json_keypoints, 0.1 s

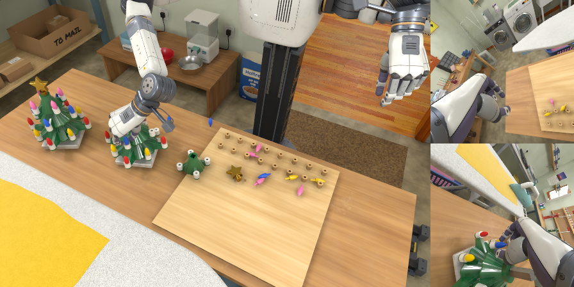R 676 -236 137, -15 -31 -94, 86 -51 2, 9, tips 15 31 124, 16 64 125, 7 45 63, -10 43 56, -22 42 51. L 460 379 383, 0 0 -100, -92 -39 0, 11, tips 15 -29 124, 15 -66 125, 6 -44 74, -10 -40 66, -21 -39 60. Base. Camera 1127 301 843, -59 -31 -74, -46 89 0
{"right": {"points": [694.7, -198.9, 249.5, 663.9, -228.4, 136.4, 688.7, -242.9, 137.1], "thumb": [15.1, 30.8, 124.2], "index": [15.6, 64.1, 125.0], "middle": [6.5, 45.0, 62.7], "ring": [-10.4, 43.1, 55.7], "little": [-21.9, 41.7, 51.1]}, "left": {"points": [459.4, 379.4, 503.4, 445.2, 373.4, 383.3, 474.0, 385.6, 383.4], "thumb": [15.2, -28.6, 124.4], "index": [15.2, -65.6, 125.2], "middle": [6.3, -44.1, 74.1], "ring": [-9.6, -40.4, 65.8], "little": [-20.9, -39.4, 59.8]}, "base": [0.0, 0.0, 0.000]}

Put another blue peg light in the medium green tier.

{"right": {"points": [694.4, -198.9, 249.8, 661.7, -227.3, 136.6, 690.4, -244.1, 137.4], "thumb": [15.2, 26.6, 124.2], "index": [15.5, 66.7, 125.1], "middle": [6.6, 43.9, 69.1], "ring": [-10.3, 40.8, 61.5], "little": [-20.9, 39.5, 55.8]}, "left": {"points": [459.6, 379.2, 503.3, 445.4, 373.3, 383.3, 474.3, 385.5, 383.4], "thumb": [14.9, -28.3, 124.4], "index": [14.5, -66.5, 125.7], "middle": [6.2, -43.9, 73.6], "ring": [-9.7, -40.5, 65.0], "little": [-21.1, -39.4, 59.5]}, "base": [0.0, -0.1, 0.000]}
